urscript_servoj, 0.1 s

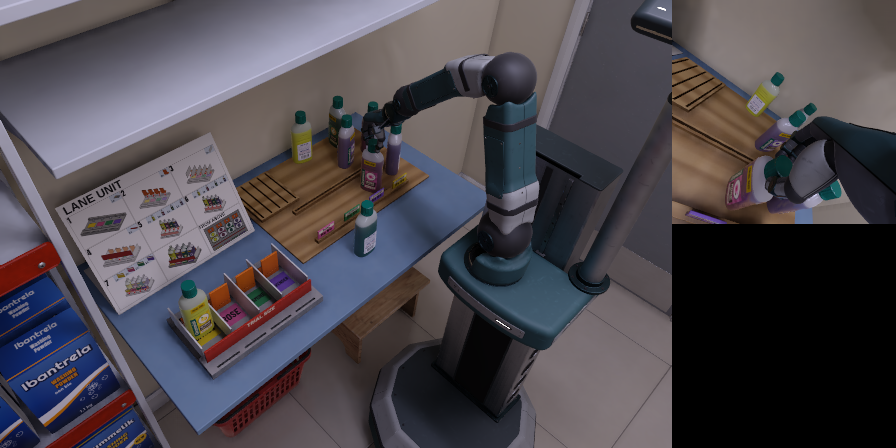R joints 103 10 123 10 0, -32 -487 1035, 0 0 -100, -22 -98 0, 25, tips 16 26 124, 21 66 125, 4 65 125. Torso joints 647. Base. Camera 897 355 2022, -47 -50 -72, -74 68 1
servoj([1.7891, 0.1769, 2.1430, 0.1764, -0.0004])
rq_move(189)
set_thumb([0.016, 0.026, 0.124])
set_index([0.021, 0.066, 0.125])
set_middle([0.004, 0.065, 0.125])
set_torso([0.647])
set_base([0.000, 0.000, 0.0000])

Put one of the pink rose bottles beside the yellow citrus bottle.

servoj([1.7894, 0.1751, 2.1424, 0.1783, -0.0004])
rq_move(229)
set_thumb([0.017, 0.043, 0.120])
set_index([0.020, 0.055, 0.122])
set_middle([0.005, 0.058, 0.123])
set_base([0.000, 0.000, -0.0005])
